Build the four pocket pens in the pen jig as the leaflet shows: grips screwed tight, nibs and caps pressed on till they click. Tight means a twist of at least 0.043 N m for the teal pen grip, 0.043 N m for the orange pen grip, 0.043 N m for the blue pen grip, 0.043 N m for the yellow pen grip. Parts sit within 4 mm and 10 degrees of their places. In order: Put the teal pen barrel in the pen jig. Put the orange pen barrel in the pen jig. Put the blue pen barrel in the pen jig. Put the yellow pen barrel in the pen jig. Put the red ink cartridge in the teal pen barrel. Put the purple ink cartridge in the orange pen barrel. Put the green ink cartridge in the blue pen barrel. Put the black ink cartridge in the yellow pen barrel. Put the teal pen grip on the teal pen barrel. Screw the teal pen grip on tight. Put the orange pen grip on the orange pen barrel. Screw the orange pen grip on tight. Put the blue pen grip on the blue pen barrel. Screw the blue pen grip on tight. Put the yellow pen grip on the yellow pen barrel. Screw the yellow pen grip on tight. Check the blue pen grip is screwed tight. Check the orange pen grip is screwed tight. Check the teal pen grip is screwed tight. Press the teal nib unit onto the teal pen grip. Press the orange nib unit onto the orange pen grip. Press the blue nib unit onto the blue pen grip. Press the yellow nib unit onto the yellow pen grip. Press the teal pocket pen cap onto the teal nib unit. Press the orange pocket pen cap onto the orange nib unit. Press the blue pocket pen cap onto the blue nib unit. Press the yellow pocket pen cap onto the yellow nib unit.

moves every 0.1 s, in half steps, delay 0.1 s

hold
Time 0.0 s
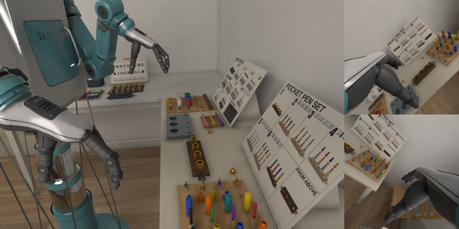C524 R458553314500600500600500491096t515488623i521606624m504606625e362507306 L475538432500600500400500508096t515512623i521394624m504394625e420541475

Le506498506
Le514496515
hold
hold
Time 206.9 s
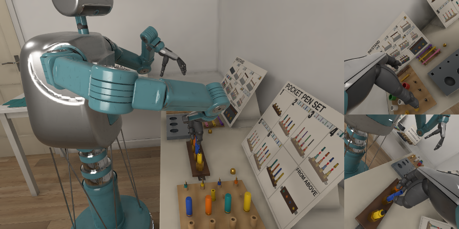C524 R513598416497600507459493591019t515530624i524564625m506564625e471532362 L494566532500600500400500497096t515512623i521394624m504394625e449562585

R503500502498392499500e566500598
R503500502498392499500
R502500501497394498500
R502500501497394498500
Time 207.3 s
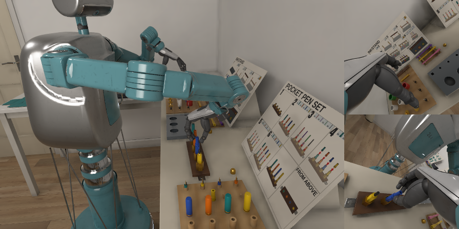C524 R513598417493600505406492534019t515530624i524564625m506564625e483533381 L494566532500600500400500497096t515512623i521394624m504394625e449562585

R502500501497392498500e523478569
R503500502497392498500e520462562
R503498499497392498500
R500498500497392498500
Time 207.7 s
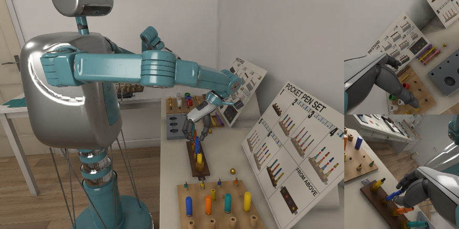C524 R513598417493600498410493456019t515530624i524564625m506564625e487527393 L494566532500600500400500497096t515512623i521394624m504394625e449562585

R500500500498394499500
R499500502500394500500
R499498502500394500500
R497498501500396500500e490458478
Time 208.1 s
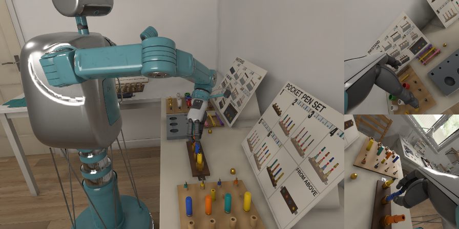C524 R513598417497600493470492405019t515530624i524564625m506564625e486521392 L494566532500600500400500497096t515512623i521394624m504394625e449562585

R497500501500396500500e486466464
R498500499500394500500
R498500499501394498500
R497500501503396499500e465496417
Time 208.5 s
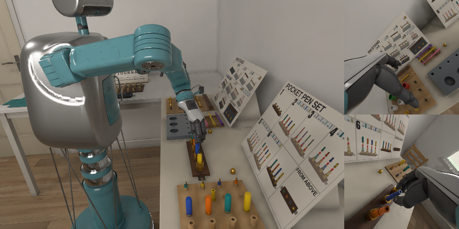C524 R513598417503600493547492412019t515530624i524564625m506564625e482514382 L494566532500600500400500497096t515512623i521394624m504394625e449562585

R496500500502396501500e450520395
R499500497502394501500e432534385
R499500497503394499500e414542381
R499502497503396499500m500499500e403548389
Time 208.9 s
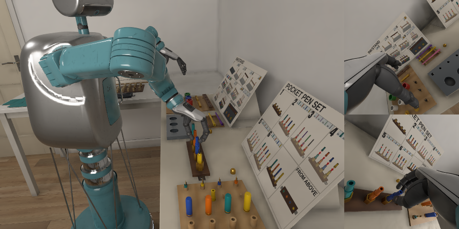C524 R513598417506600498596494473019t515530624i524564625m506564625e468520359 L494566532500600500400500497096t515512623i521394624m504394625e449562585

R500500496501400498500t500504500i499496500m500496500e406544414
R501500494501404498500m500496500
R504500493503412499500i500496500m500495500e455490470
R505498496504428500500t500503500i500496500m500495500e479486488
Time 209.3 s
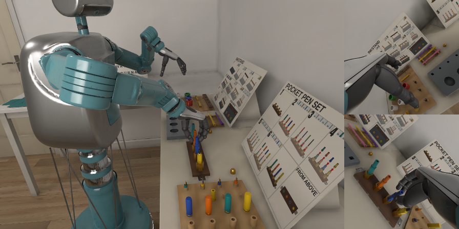C524 R512598417506600502589493545013t515533624i524561625m506560625e453523346 L494566532500600500400500497096t515512623i521394624m504394625e449562585

R506498497503448499500i500496500m500495500
R505498499503472499500t500503500i500496500m500501500
Rt500498500i500496500m500502500
R501500498i500496500
